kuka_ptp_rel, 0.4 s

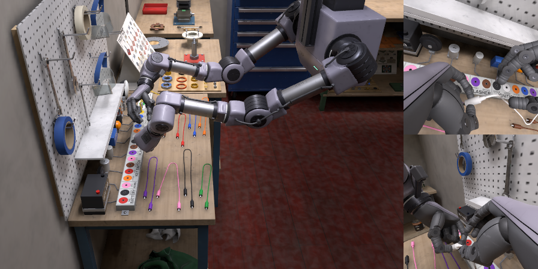R joints 50 -3 58 54 -76 -12, 689 -40 177, -19 68 -70, 87 45 20, 23, tips 15 28 124, 22 66 125, 5 66 125, -11 40 66, -27 38 59. L joints 50 -14 52 20 -80 40, 674 4 118, -29 -72 -63, -86 -9 50, 1, tips 15 -34 108, 22 -56 110, 5 -45 62, -12 -43 55, -28 -40 50. Torso joints 523. Base. Camera 731 1296 1000, -16 -81 -56, -98 19 0

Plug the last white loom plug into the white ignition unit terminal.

R: PTP_REL {A1 -2.62, A2 0.04, A3 1.24, A4 3.24, A5 2.89, A6 -0.44}
L: PTP_REL {A1 -0.20, A2 -0.01, A3 0.30, A4 -0.05, A5 -0.14, A6 0.03}
L: GRIP(0.0)
